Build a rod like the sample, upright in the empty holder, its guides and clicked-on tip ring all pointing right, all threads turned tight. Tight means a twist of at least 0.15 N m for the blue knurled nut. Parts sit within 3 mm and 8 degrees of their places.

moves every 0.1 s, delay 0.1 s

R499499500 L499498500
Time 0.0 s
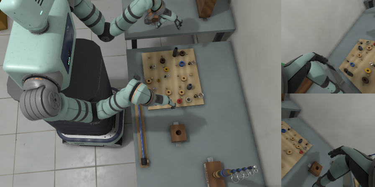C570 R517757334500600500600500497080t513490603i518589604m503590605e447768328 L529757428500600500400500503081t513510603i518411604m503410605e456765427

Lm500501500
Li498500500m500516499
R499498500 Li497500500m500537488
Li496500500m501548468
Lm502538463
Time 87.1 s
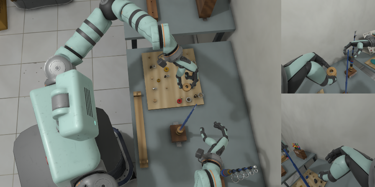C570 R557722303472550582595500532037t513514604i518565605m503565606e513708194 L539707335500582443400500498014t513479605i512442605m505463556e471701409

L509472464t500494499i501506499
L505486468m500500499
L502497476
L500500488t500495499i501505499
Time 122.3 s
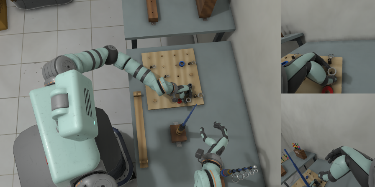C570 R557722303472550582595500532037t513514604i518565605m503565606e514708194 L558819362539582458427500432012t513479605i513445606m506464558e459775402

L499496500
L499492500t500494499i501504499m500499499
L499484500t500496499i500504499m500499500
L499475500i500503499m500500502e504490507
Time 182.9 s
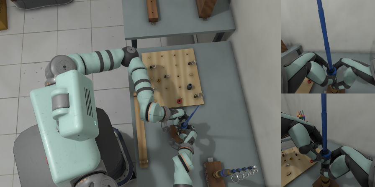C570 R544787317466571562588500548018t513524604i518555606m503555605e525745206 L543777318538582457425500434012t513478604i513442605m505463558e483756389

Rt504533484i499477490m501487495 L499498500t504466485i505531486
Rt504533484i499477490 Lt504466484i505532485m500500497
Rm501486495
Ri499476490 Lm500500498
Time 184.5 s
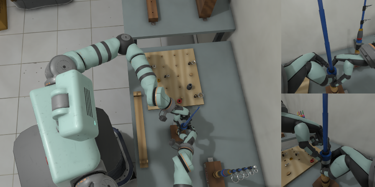C570 R544787317466571562588500548017t513524604i518554605m503554605e525745206 L543777318511582444402500480011t513476604i513442605m505462553e478749402

L500498500499517500500
L499498500500511499500
hold
hold
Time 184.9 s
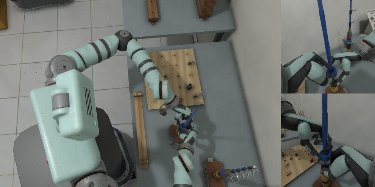C570 R544787317466571562588500548017t514524604i518554605m503554605e525745206 L543777318502582443400500497011t513476604i513442605m505462553e477747404

Rt503534483i499478490m501488495
hold
L499499500499501500500
L499499500500507500500
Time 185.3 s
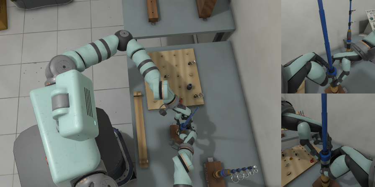C570 R544788317466571562588500548017t513524604i521553605m504554605e525745206 L543777318502582443400500497011t513476604i513442605m505462553e477747404

Ri496480491 L499499500500512500500
L500499500500515500500
L500498500500516500500
L500498500500515500500
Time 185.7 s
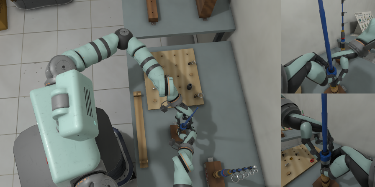C570 R544787317466571562588500548017t513524604i518553605m504554605e525745206 L543777318490582444402500518011t513476604i513442605m505462553e478744405

L499498500500514500500
L499498500500509500500
hold
hold
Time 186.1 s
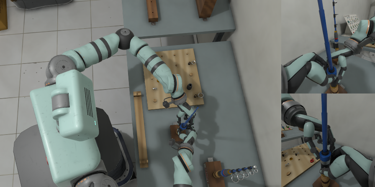C570 R544787317466571562588500548017t514524604i518553605m504553605e525745206 L544777318482582445405500531011t514476604i513442605m505462553e478744404

hold
L498499500500507500500
L499499500500513500500
L499499499500515500500
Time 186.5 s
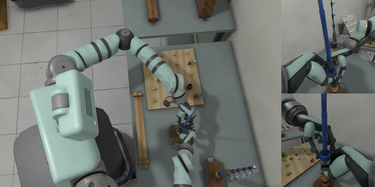C570 R544787317467571562588500548017t514524604i518553605m504553605e525745206 L543777318477582447408500540011t514476604i513442605m505462553e479744403

L499498499500516500500
L499498499500516500500
L498498499500515500500
L497499499500510500500
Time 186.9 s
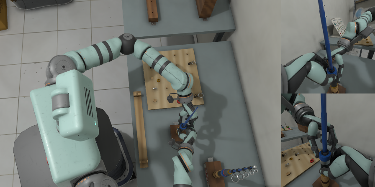C570 R544787317467571562588500547017t515523604i518553605m504553604e525745206 L544777318466582453419500559011t515476604i512442604m505462553e482746398

hold
hold
L498498500501507500500
L498498500500514500500
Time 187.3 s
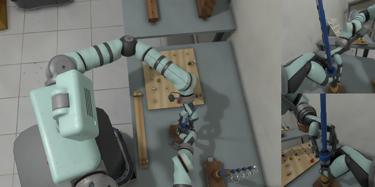C570 R544787317467571562588500548017t515523604i518553605m504553604e525745206 L543777318463582456424500565011t515476604i512442604m505462553e483746396

L499499499500516500500
Rt499536482m500491497 L499499499501516500500
L497498500501510500500t500466483
L497498500500504500500
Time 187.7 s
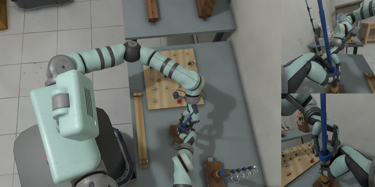C570 R544787317467571562588500547016t516523604i518552604m503552604e525745206 L544777318455582464438501578011t516476604i512442604m505462553e487746390

L497499501
hold
L497499501501502500500
L498499500501507500500
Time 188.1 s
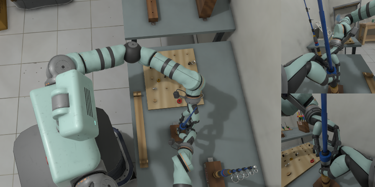C570 R544787317467571562588500548016t516523604i518552604m503552604e525745206 L544777318455582464439501579011t515476604i512442604m505462553e487746389

L498499500501513500500t499467484i506533485
Rt497536482 L498499500501516500500
L498499500501516500500
L497499501501510500500
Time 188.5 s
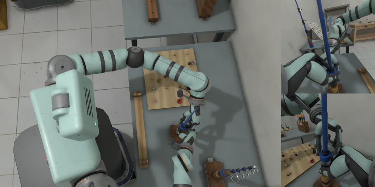C570 R544787317467571562588500547016t516523604i517551604m503552604e525745206 L544777317449582474456501590011t515476604i512442605m505462553e491744380

hold
hold
hold
Rt496536482i499483493
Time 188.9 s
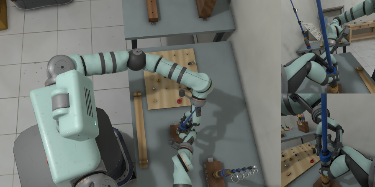C570 R544787317467571562588500547016t516523604i517551604m503552604e525745206 L544777318448582475458502591011t515476604i512442605m505462553e491744379

Rt499527489i500487495m501494498 Lt499475489i505527490
Rt498510498i500495499m500498500 Lt499491497i502510498
Rt500499500i501500500m500500499 Lt501501500i500499500
Rt500498500i500502500m500501500 Lt501502500
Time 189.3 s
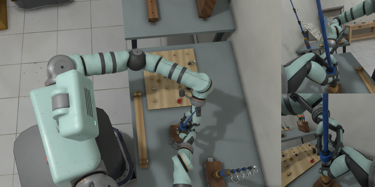C570 R544787317467571562588500548018t517522605i518551605m503553604e525745207 L544776318448582475459501591012t515476604i512439605m505462553e491744379

Rt499498500i500503500m500502500 Lt501502500i500499500
Rt499499499i500503500m500502500 Lt500503500
Rt499495499i500506500m500506500 Lt499507500i500496500m500500501
Rt497492499i500510500m500509500 Lt499508500i501494500m500501505
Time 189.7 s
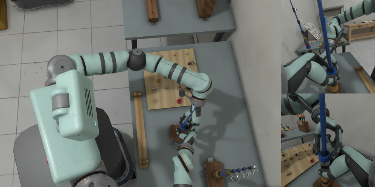C570 R544787317466571562588500548024t516519604i518555605m503556604e525745206 L543777318448582476459501591017t515479604i512438605m505462553e491743379

Rt497493500i500510501m500508501 Lt498507500m500500505
Rt497497501i500506501 Li501499500m500500505
R499498499m501503501 Li500502500m500500505
R503496491t499502500 L501498502500496500500
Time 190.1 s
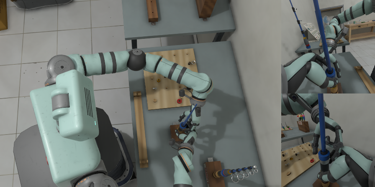C570 R544787317466571562588500548039t513512605i518564605m503564605e525744206 L543777318448582476459500591025t514486604i513434605m505463559e491743379

R508495483 L503498505500492500500m500500503
R510494480e497476490 L503497506500488500500m500500502
R508494481 L503496507500485500500
R504496489 L503497508500484500500
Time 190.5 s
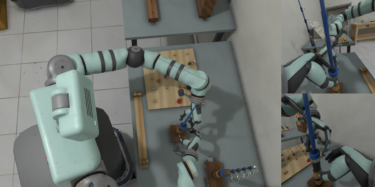C570 R549785309466571562588500548037t513514604i518564605m504565605e523736201 L546776320452582468444500583024t513486604i512435605m505463562e489744385

L503497509500484500500
L503496510500484500500
L502497510500484500500e491498521
L500497509500484499500
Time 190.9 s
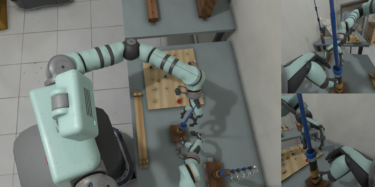C570 R549786308466571562588500548037t513514604i518564605m504565605e523735201 L548776323461582457426500567024t513486604i512435605m505463562e484744395

L500497509500485499500
L500496509499488500500
L499497507499491500500
L499498504500495500500
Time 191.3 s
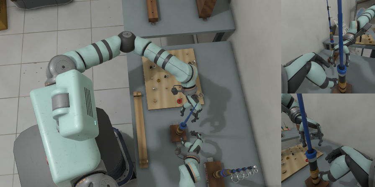C570 R549785308466571562588500548037t513514604i518564605m504565605e523735201 L548775327471582451414501551024t513486604i512435605m505463562e480743402

hold
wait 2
Lt499502501i500497501
Lt499510501i500489501
Lt499518501i500481500
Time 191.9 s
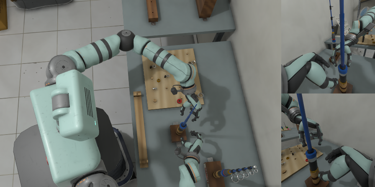C570 R549786308466571562588500548037t513514604i518564605m504565605e523735201 L548775327471582450414500550029t513489605i512431606m505463562e480743402

Lt500521499i501480498
Lt501516498
hold
Lt500504499i500498499
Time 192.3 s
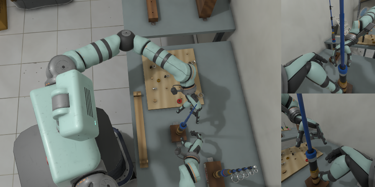C570 R549786308466571562588500548037t513514604i518564605m504565605e523735201 L548775327471582450414500550059t513509604i513412604m505463562e480743402

hold
R499497500 L498499502t500498501i500503501
R501488498 L498505510500498500500t500492501i500506500
R503478496501500501500 L497512520501495500500t500489497i500511492
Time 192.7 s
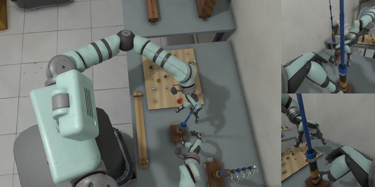C570 R550784307466571562588500548037t513514604i518564605m504565605e523733201 L548776329472582450413500549056t513509604i513416605m505463562e479744403

R505467493503502501500 L496518529502489500500t500488494i500511490
R506457492505504502500 L495522535503484499500i500510486
R506452492506504503500 L495522536503483499500t500496495i500509492
R506451493506504502500 L495523536504483499500t497503492i500503495
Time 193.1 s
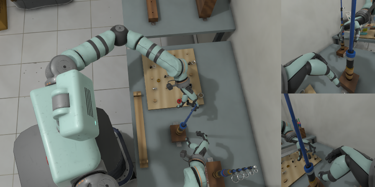C570 R553766304467566568590500544037t513514604i518564605m504565605e520721197 L547786343483584448405499530031t515491605i513431593m505463562e470746412

R506451495506504502500 L495524536504482500500t498504490i500503499
R505451496507504503500 L495523536503482500500t499502487i500503499
R504450498507504503500 L496523534503482499500t499494492
R503450499506504502500 L496524530504482499500t499498499
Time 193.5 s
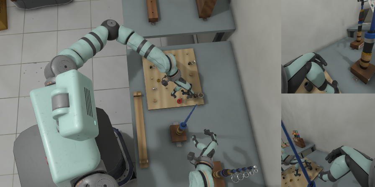C570 R556748302469558575592500539037t513514604i518564605m504565605e516714194 L546795357495586450400499507032t513493594i513434591m505463562e462747418

R502451501506504502500 L497527522504482499500t500490500i501509498m500500498
R501454502506504502500 L498529513503483499500t500498498i500500501m500501500
R500463502504503502500 L499527503503488500500i500499501m500500501
R499475502 L500522497502493500500m500500501
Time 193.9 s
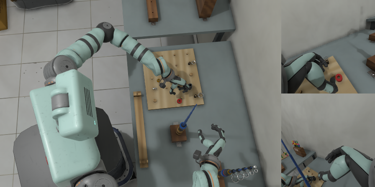C570 R557726303472551581594500533037t513514604i518564605m504565605e513708193 L545809365509589455402499480023t513486592i514438591m505464562e456757418

R499487501 L500512497t500499499i500500499
R499495501 L500503498i500499500
L499499500
hold
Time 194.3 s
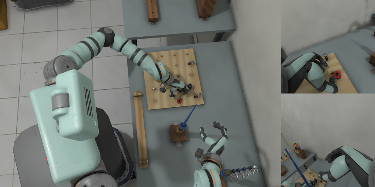C570 R557723303472550582595500533037t513514604i518564605m504565605e513708194 L546813364510589456403500477023t513486591i514436592m505463562e456760416

L499499500
L500505497
L500511494
L501514492
R499498500 L501515491t501498500i500503500
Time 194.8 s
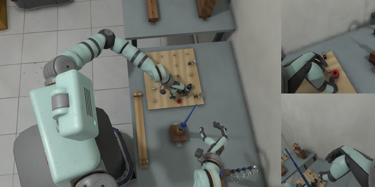C570 R557723303472550582595500533037t513514604i518564605m504565605e513708194 L546818362510589455403500477023t513485591i514436592m505463562e457763414

L500514492t500499500i500502500
L500511494t500497499i500504499m500500498
L500505497t500497500i500502500m500500499
L499500499t500499500i500502500
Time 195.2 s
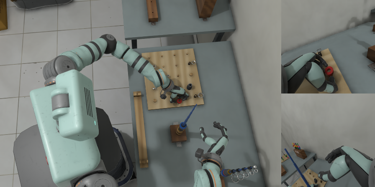C570 R557722303472550582595500533037t513514604i518564605m504565605e513708194 L547823359510589456403500477020t513484590i514439591m505463561e457766411

Lt500497500i500503499m500500498
Li501504499m500500497
Lt501497499i501504499
Lt500496500i500503500m500500497
